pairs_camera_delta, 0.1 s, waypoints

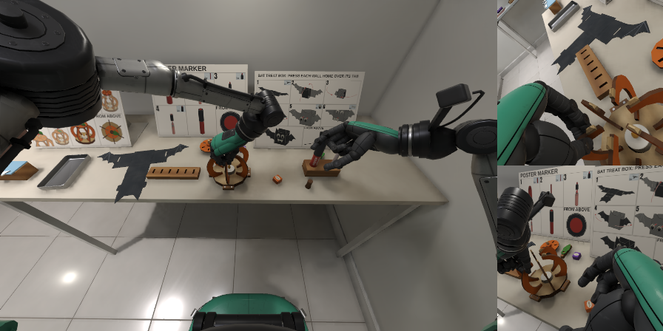R 173 -24 387, -75 53 40, -17 -73 66, 34, tips 15 13 124, 15 81 125, 7 43 74, -10 40 66, -22 39 59. L -70 -13 521, -5 67 74, 100 5 3, 0, tips 16 -40 124, 24 -54 125, 9 -54 124, -9 -40 59, -20 -38 54. Base. Head 0 40. Camera 487, 0 -68 -74

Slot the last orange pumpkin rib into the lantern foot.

R: position x=+0 y=-1 z=+1 rotation rx=+0.2 ry=+0.2 rz=-0.8 grip=+1 thumb thumb_x=+0 thumb_y=+0 thumb_z=+0 index index_x=+0 index_y=+0 index_z=+0 middle middle_x=+0 middle_y=+0 middle_z=-1 ring ring_x=+0 ring_y=+0 ring_z=+0 little little_x=+0 little_y=-1 little_z=-1 | L: position x=+0 y=+2 z=+2 rotation rx=+0.4 ry=-0.6 rz=-0.1 grip=+2 thumb thumb_x=+0 thumb_y=+1 thumb_z=+0 index index_x=+0 index_y=-1 index_z=+0 middle middle_x=+0 middle_y=-1 middle_z=+0 ring ring_x=+0 ring_y=+0 ring_z=+0 little little_x=+1 little_y=+0 little_z=+0 | base forward=+0 left=+1 turn_left=+0.0 | head pan=+0.1 tilt=+0.0
